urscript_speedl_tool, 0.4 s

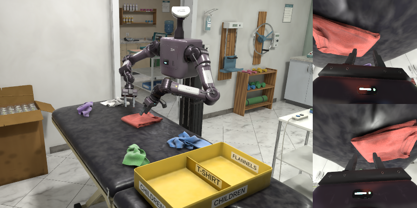R -182 640 1918, 6 84 -54, 94 13 30, 48. L -75 641 1780, -52 83 20, -53 -13 -84, 49. Base. Camera 1576, 0 31 95, 100 -2 0

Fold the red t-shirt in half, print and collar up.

speedl(in_tool([-0.027, -0.069, 0.060, -0.42, 0.30, -0.42]), a=5) # right
rq_move(145) # right
speedl(in_tool([-0.025, 0.070, 0.058, 0.43, 0.29, 0.43]), a=5) # left
rq_move(142) # left
set_base([0.000, 0.000, 0.000])
